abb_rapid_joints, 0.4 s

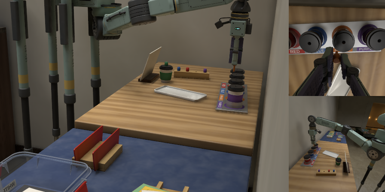R joints 51 106 -84 66 103 -102 16, 814 -175 155, -1 1 -100, 1 -100 -1, 13. Torso joints 597. Base. Camera 903 -1606 445, -28 91 -30, 95 30 3
MoveAbsJ [50.9,106.1,-83.9,65.5,103.2,-102.2,16.3], vmax, fine, tool0;
g_MoveTo 13.1;
Set_torso [597.2];
Set_base [0.0,0.0,0.0];

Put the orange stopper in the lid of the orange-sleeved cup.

MoveAbsJ [49.6,105.0,-86.4,61.6,101.8,-100.2,12.9], vmax, fine, tool0;
g_MoveTo 8.3;
Set_base [0.0,-0.2,0.0];
